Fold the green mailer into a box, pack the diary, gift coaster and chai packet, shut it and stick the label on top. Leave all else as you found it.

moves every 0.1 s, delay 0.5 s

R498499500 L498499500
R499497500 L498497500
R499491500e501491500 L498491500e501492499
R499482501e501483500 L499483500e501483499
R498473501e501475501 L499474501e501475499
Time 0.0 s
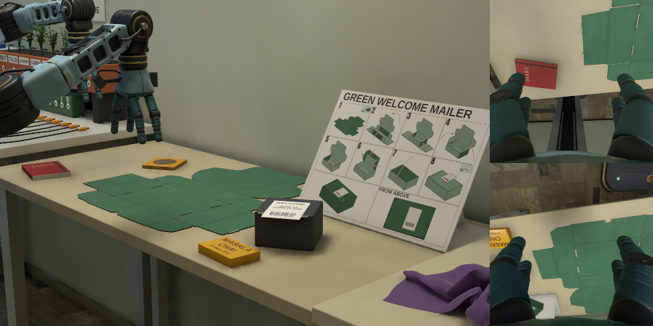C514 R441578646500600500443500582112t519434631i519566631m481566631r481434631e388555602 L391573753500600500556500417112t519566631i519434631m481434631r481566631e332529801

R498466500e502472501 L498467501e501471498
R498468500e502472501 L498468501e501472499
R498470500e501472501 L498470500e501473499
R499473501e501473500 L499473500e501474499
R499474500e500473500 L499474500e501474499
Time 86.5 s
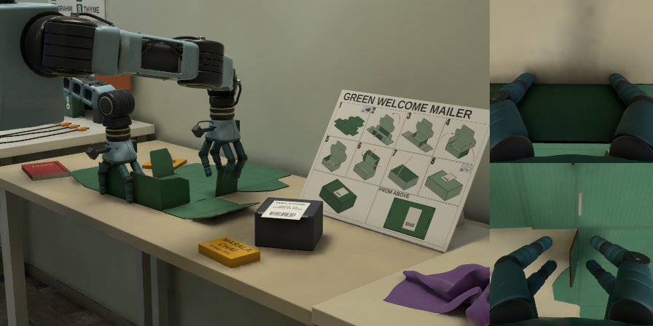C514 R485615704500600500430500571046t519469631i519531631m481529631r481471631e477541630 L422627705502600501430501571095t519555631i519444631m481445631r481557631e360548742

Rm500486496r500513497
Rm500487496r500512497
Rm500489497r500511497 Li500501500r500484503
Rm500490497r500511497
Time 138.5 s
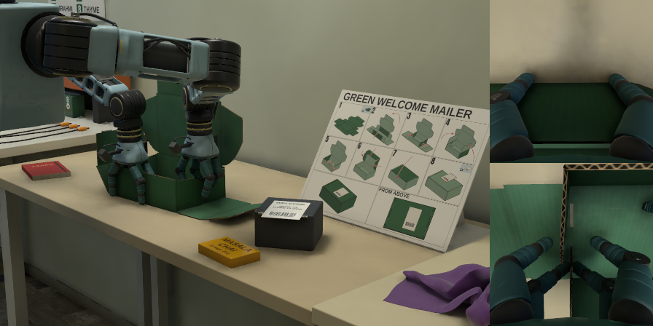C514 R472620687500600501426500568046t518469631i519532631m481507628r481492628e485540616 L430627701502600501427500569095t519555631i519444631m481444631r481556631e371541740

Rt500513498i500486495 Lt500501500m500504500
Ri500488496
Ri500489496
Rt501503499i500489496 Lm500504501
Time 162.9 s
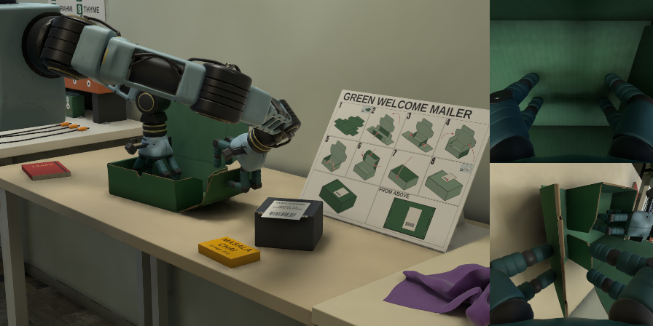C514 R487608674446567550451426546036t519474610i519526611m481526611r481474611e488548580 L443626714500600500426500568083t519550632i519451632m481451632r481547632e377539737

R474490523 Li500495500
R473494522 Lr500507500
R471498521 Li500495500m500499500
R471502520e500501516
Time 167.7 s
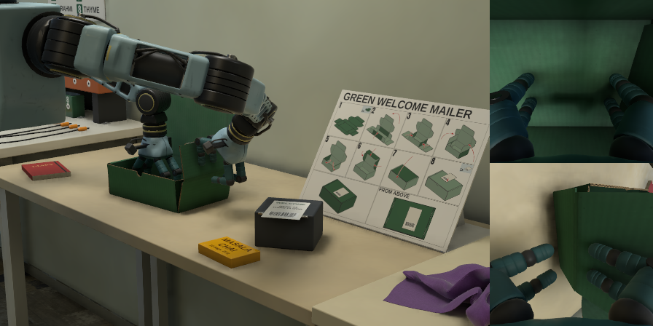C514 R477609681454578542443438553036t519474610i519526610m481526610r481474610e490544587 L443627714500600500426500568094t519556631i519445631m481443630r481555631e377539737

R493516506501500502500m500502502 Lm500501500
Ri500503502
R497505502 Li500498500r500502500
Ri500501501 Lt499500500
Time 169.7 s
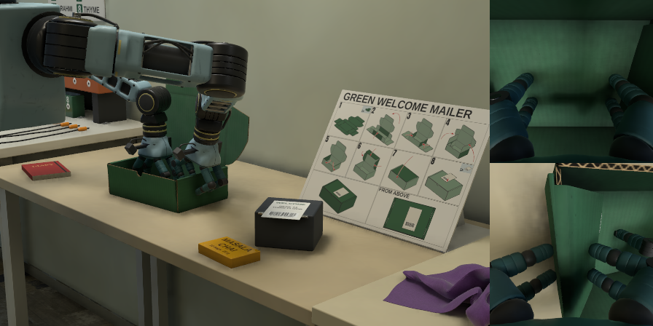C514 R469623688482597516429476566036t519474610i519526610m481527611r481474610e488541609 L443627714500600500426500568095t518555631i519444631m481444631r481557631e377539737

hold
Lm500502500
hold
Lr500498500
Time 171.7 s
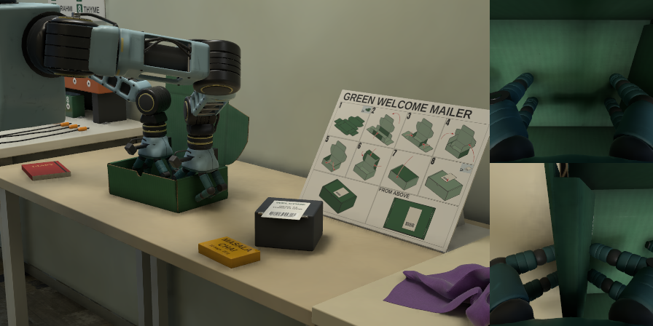C514 R472628686498600503427496568024t519486610i519527611m481526611r481486610e485541616 L443627714500600500426500568096t519556631i519444631m481444631r481555631e377539737

Rt500510495i500493496m500492495r500515490 Lt499499501m500501500
Rm500492496 Lr500499501
hold
Rm500491494r500514488 Li500498500m500499500r500498501
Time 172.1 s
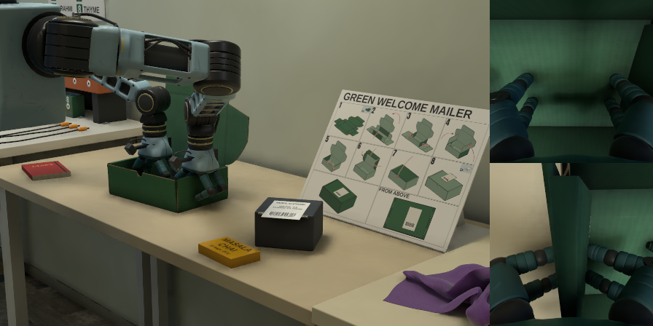C514 R472629686498600502427497568015t519488607i519520608m481520608r481489608e485541616 L443627714501600500426500568096t519556631i519444631m481444631r481556631e377539737

R498498502499500499500 Lt500497501
R499499502498500497500 Lm500498500r500497501
R500500501496500495500 Lt500496501
R501501500495500495500 Li500498500m500498500
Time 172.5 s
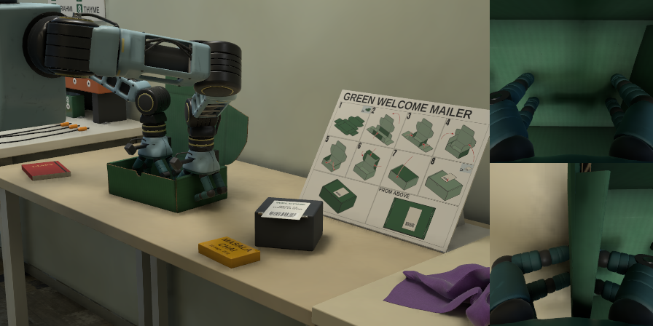C514 R472629685497600502427496568003t519494606i519513605m481513605r481494606e485541616 L443627715501600500426501568096t518558631i519445631m481446631r481557631e377539737

R501501500496500496500 Li500498500m500498500r500497501
Lt500496501m500498500
R500501500499500498500 Lm500498500
Lt501496501
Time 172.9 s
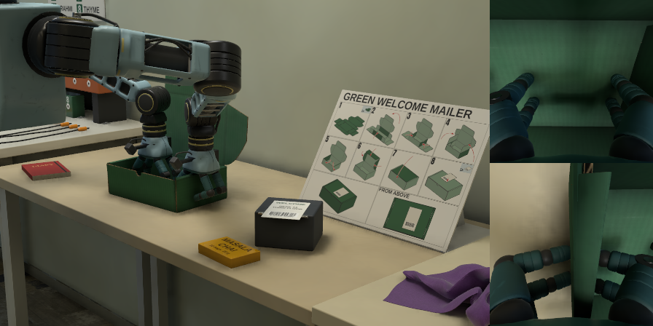C514 R472629685499600501427499568003t519494606i519514606m481514606r481494607e485541617 L443627715500600500426500568097t518557631i519445631m481446631r481557631e377539737

Lm500498500
Rt500508493i500492496m500491495r500513487 Lr500498500
Rt500506495i500495498m500494497r500511489
R500502501499500499500t500505496i500498500m500497499r500509491 Li500500499
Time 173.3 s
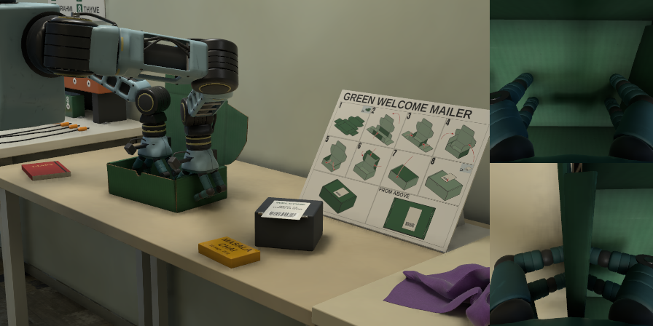C514 R473629685503600497427504568003t519495606i519514605m481514605r481495607e484541619 L443627715500600500426500568096t518556631i519444631m481445631r481556631e377539737

R500503501498500498500t500504497i500500501m500498500r500507493e496499509 Li500501500m500498500
R500503501497500497500t500503498i500501502m500499501r500506494
R500505501i500501502m500499501r500505495 Lt500496500
R500507501t500502499i500501502m500500502
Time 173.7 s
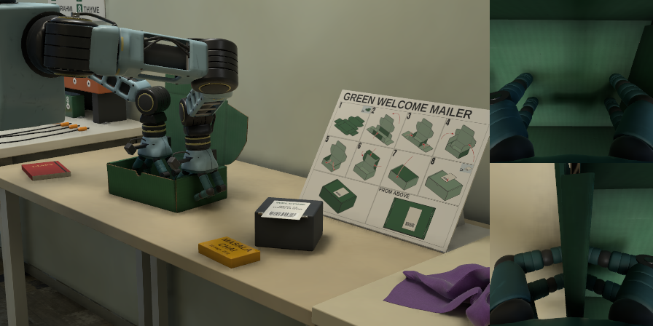C514 R473629685504600497427505568003t519495606i519514605m481514605r481495607e484541619 L442627715500600501426500568096t518556631i519443631m481445631r481556631e377539737

R499509501r500504496
R499510501t500501500r500503498
R499510501m500499500r500502500 Lm500497500r500499500
R499512501
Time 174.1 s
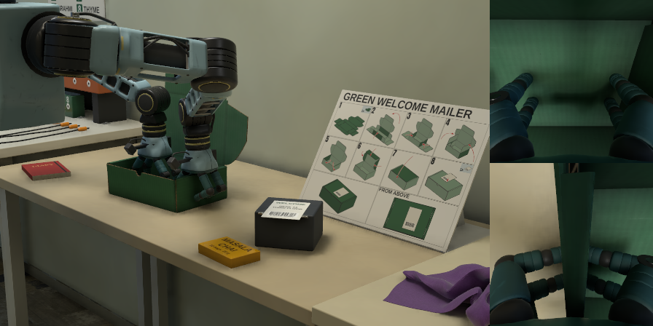C514 R473629685506600495427507568005t519495606i519516606m481516606r481495606e483540620 L442627715500600501427500568096t519556631i519444631m481445631r481555631e377539737

R499512501t500500501i500498498m500497498r500501502
R499512501
Rm500498498 Lt501497501i500501500
hold
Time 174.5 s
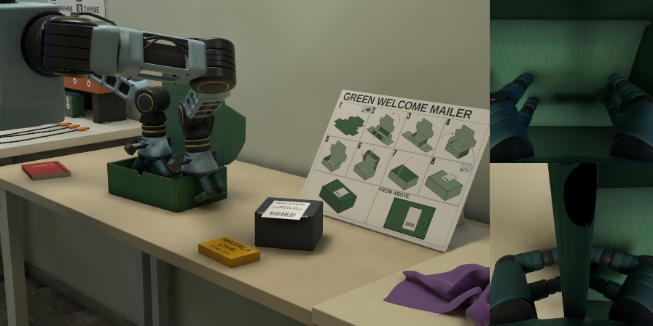C514 R473630685507600495427508568006t519495605i519517608m481517608r481496603e483541621 L442627715501600501426500568095t519555631i519444631m481445631r481555631e377539737

hold
Ri500499500m500499500r500501500 Lt501498501i500502500m500497499
Rt500500499i500500501m500500501r500500499 Li500501501r500500501
Rt500498500i500502500m500502500r500498500 Li500501501
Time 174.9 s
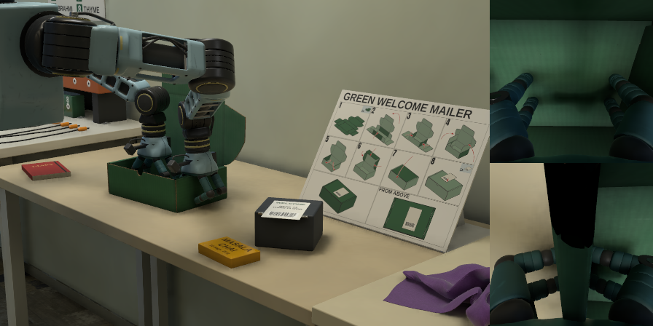C514 R473631685506600495427508568006t519495606i519517607m481517607r481495605e483541621 L442627715501600501426500568095t518555631i519444631m481445631r481555631e377539737

Rt500496500i500504500m500504500r500496500 Lt501497501i500501501
R499511500t500488501i500509503m500509503r500485502
Rt500480503i500514508m500514509r500478504 Lm500501500
Rt500484504i500508505m500508505r500483504 Lt500498501
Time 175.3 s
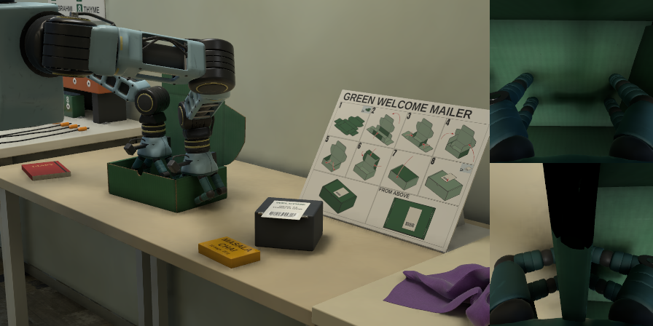C514 R473631685506600496427508568006t519494606i519517607m481517607r481495605e483541621 L442627715501600501426500568095t519555631i519444631m481445631r481555631e377539737

Ri500502501m500502501r500491503 Lr500500499
hold
Ri500502500 Lm500501501
hold
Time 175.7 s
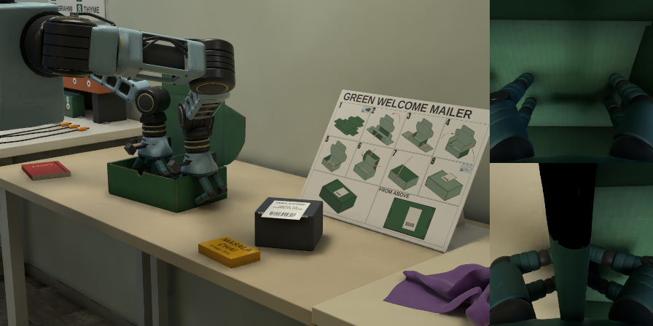C514 R473631685506600496427507568019t519487607i519522609m481522608r481487606e483541621 L443627715500600501426500568095t519555631i519445631m481442631r481555632e377539737

hold
R499506500499500500500i500502500 Lm500501500
R498498501500500502500 Li500500501
R497490502502500503500i500500499 Lm500502500
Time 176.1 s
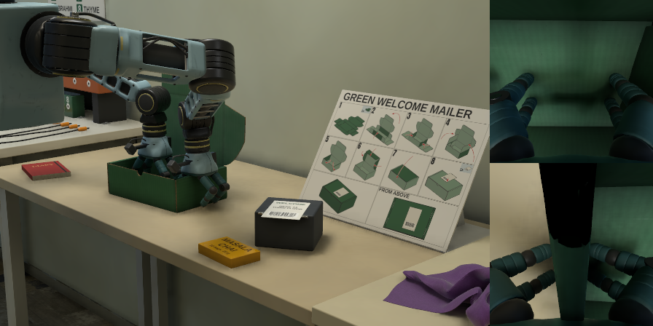C514 R473631685506600496427507568035t519474610i519525611m481526611r481474610e483541621 L443627715500600500426500568095t519556631i519445631m481443631r481556631e378539737

R497481503504500504500i500500499 Lt500497500
R497480502504500504500i500500499
R498486501i500500501 Lt499498500
hold
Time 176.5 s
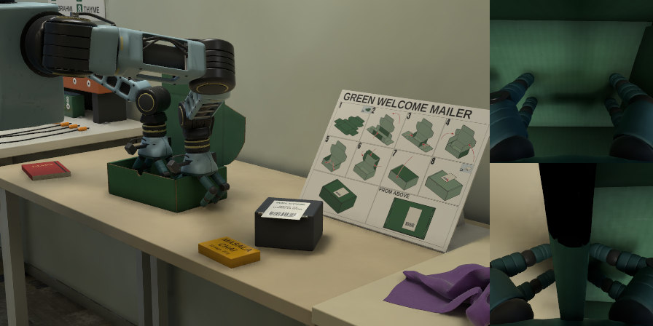C514 R473631685506600496427507568036t519474610i519526611m481526611r481474610e483541621 L443627715500600500426500567095t519556631i519445631m481443631r481556631e378539737

Lr500500501
hold
hold
Li500499500
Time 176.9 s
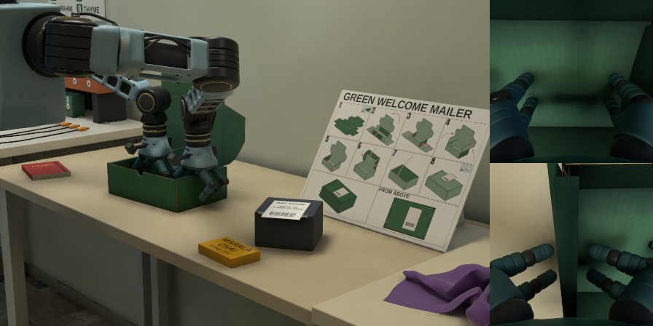C514 R472626686501600500427501568036t519474610i519526610m481526611r481474610e485540618 L443627715500600500426500568095t519555631i519445631m481444631r481555631e377539737

Ri500500499
R500501499
hold
R501501499
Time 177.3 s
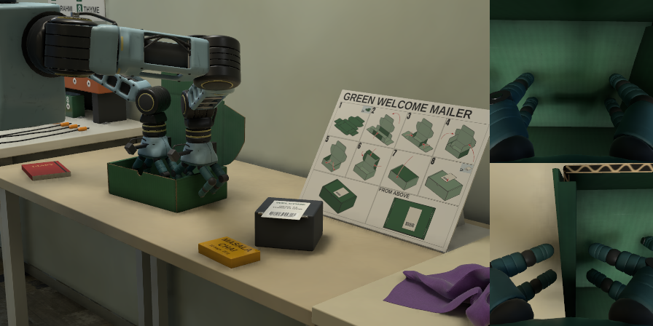C514 R472625686500600500427500568036t519474610i519526611m481526611r481474610e485539617 L443627715500600500426500567095t518555631i519445632m481444631r481556631e377539737

Li500499500
hold
R500501500 Lt500499501
R500498500
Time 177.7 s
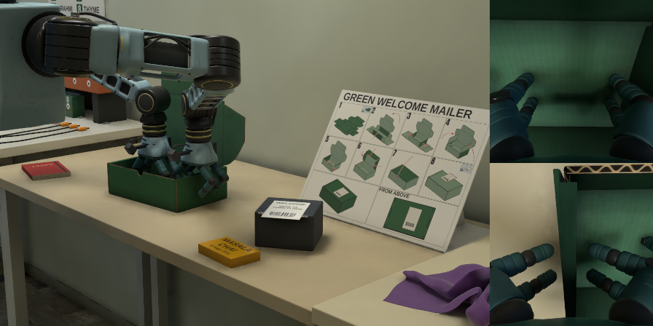C514 R472625686500600500427500568036t519474610i519526611m481526611r481474610e485539617 L443627715500600500426500567094t518555631i519445631m481444631r481556631e377539737

R499482500e502488500
R499464500 L498504499
R499450499 L498484500
R499446498 L498461499i500498499
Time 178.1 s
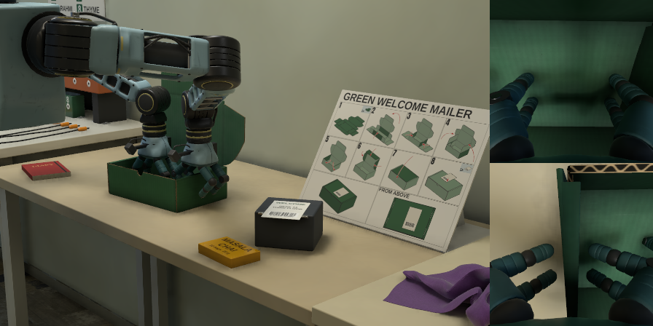C514 R472625686500600500427500568036t519474610i519526610m481526611r481474610e485539617 L443627715500600500426500567094t518555631i519445631m481444631r481556631e377539737

R495445495 L499439499i500499500
R492448491 L496432497500499500500t500501499i500501500m500499500e489468508
R492464491e502486494 L485438499500493500500i500501500e482469509
R495481495e500490499 L473450501500486501500
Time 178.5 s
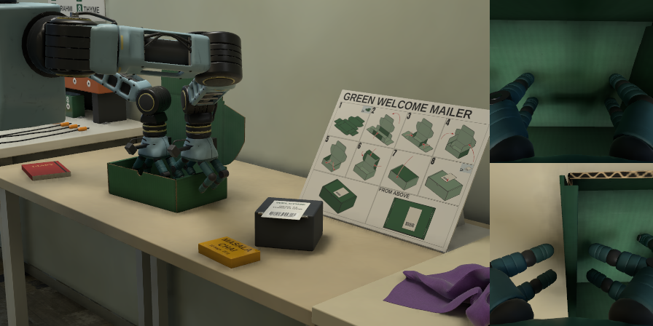C514 R472620686500600501427500568036t519474610i519526610m481526611r481474610e486536616 L443627715500600500426500567094t518555631i519445631m481445631r481556631e377539737

L458471511500478501500
L447490521499473501500
L441504530499470501500
L442508536499469501500
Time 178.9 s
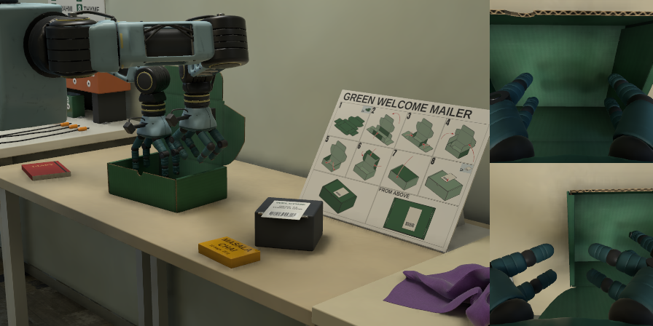C514 R471602685500600501427500568036t519474610i519526610m481526611r481474610e488528612 L442611714500600501426500567095t518554632i519443631m481445631r481555631e374531740

L451509545500469501500e445503504
L462509554500469501500e456502500
L476508562500469501500
L486507566500469501500
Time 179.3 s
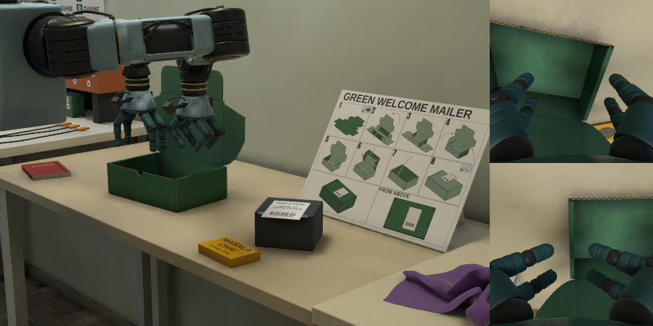C514 R470597684500600500427500568036t519474610i519526610m481526611r481474610e488525611 L431598717500600501414500550095t518555631i519445631m481444631r481555631e361524744

L494506568501469501500
L497506568501469501500
L498506568501469500500
L498505564501471500500
